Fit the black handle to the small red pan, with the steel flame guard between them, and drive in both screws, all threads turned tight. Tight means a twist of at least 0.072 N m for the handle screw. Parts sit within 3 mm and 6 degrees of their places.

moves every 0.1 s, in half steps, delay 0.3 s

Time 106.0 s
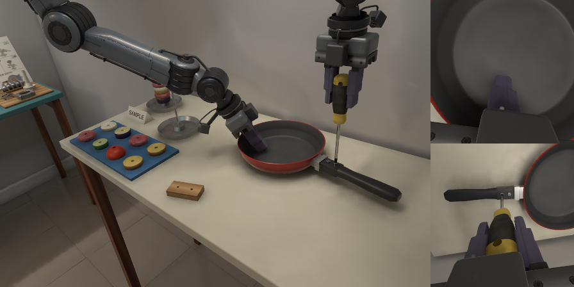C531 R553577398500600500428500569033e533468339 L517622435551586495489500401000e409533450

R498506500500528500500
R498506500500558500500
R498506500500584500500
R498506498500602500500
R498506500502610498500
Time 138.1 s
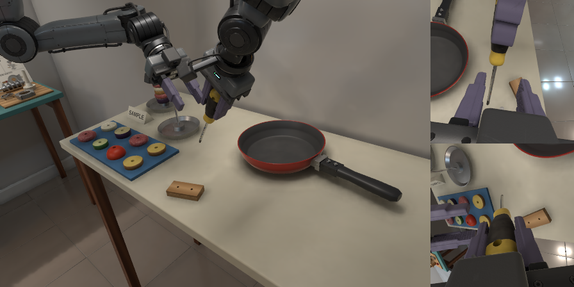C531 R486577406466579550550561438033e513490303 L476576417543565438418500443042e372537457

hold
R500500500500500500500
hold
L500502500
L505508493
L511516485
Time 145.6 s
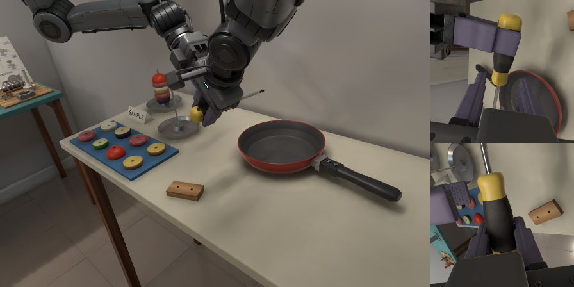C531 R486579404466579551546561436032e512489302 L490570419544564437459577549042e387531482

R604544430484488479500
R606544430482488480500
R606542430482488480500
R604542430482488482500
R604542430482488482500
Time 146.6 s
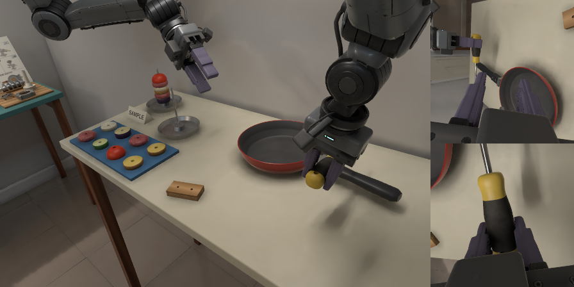C531 R541603366487598518575521438032e518487308 L488568421544564437459577549042e386531483

R570536453485490489500
R553538465489492491500
R534542479493496493500
R513546491
R498540502
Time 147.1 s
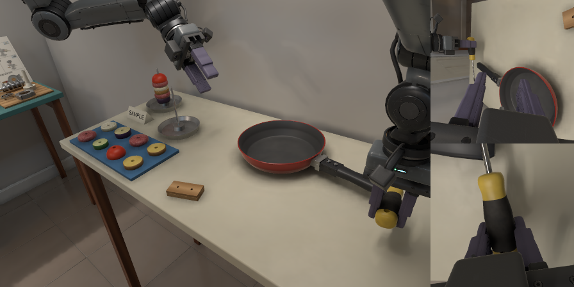C531 R563613351497600502583503444032e521492320 L488568421544564437459577549042e386531483

R487528509
R481516512
R475508516
R475502516
R479502512
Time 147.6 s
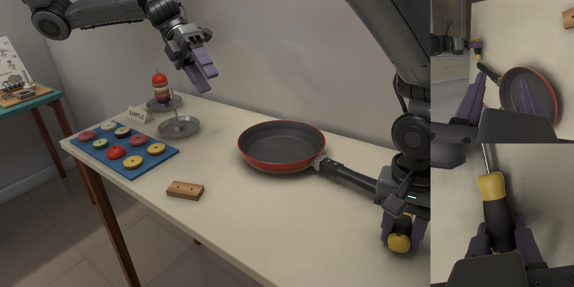C531 R564623350500600500583500445032e519498327 L488568421544564437459577549042e386531483

R487502509
R493502507
hold
hold
R498502500498498500520
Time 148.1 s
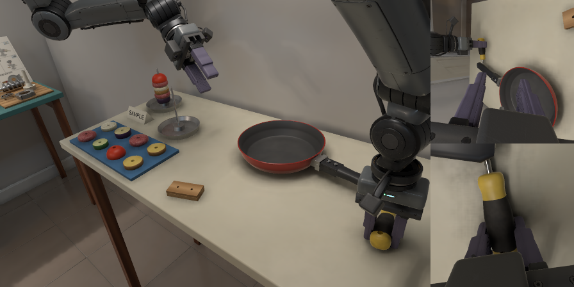C531 R559624354500600500583500444032e519498324 L488568421544564437459577549042e386531483

hold
hold
R498502502500500502500
R500500500
hold
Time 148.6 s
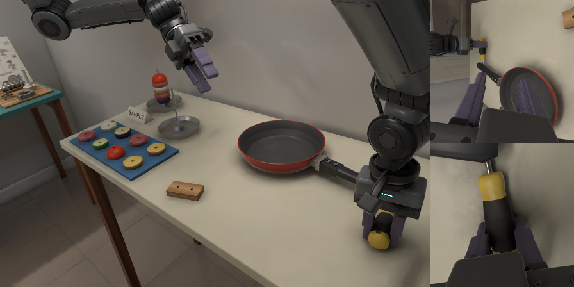C531 R559624354501600500583499445042e519498325 L488568421544564437459577549042e386531483

R500496500
R500490500
R502476500
R502458500
R500442500
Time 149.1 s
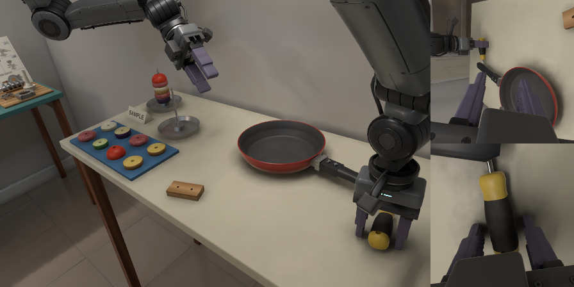C531 R559623354500600500583500445052e519498324 L488568421544564437459577549042e386531483

R500428498e510450457
R500424500e508448459
R500426500e505456465
R498440500
R500460500
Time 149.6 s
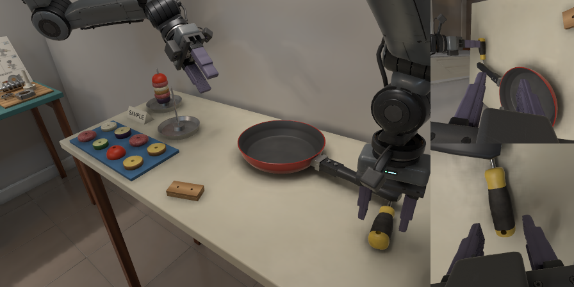C531 R559608354500600500583500445052e521487314 L488568421544564437459577549042e386531483

R500480500
R500492500
hold
hold
hold
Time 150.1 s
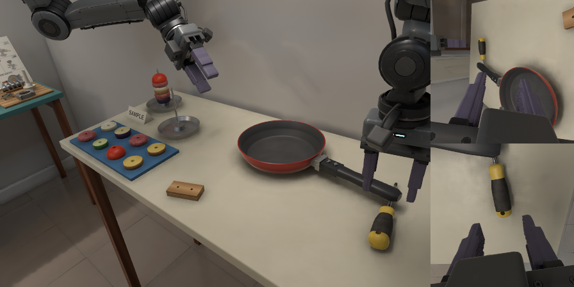C531 R559596354500600500583500445052e521482309 L488568421544564437459577549042e386531483

hold
hold
hold
hold
hold
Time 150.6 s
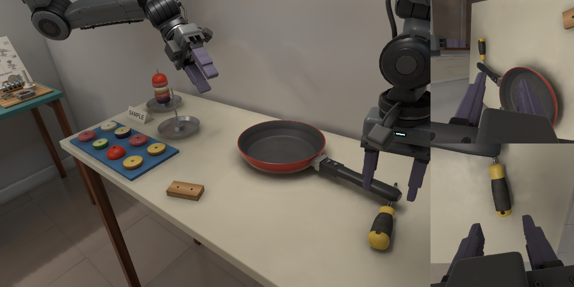C531 R559596354500600500583500445052e521482309 L488568421544564437459577549042e386531483

hold
hold
hold
hold
hold
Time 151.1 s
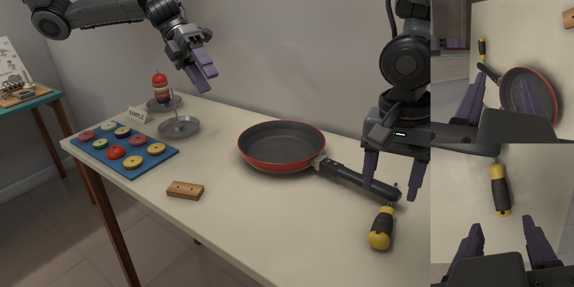C531 R559596354500600500583500445052e521482309 L488568421544564437459577549042e386531483

done
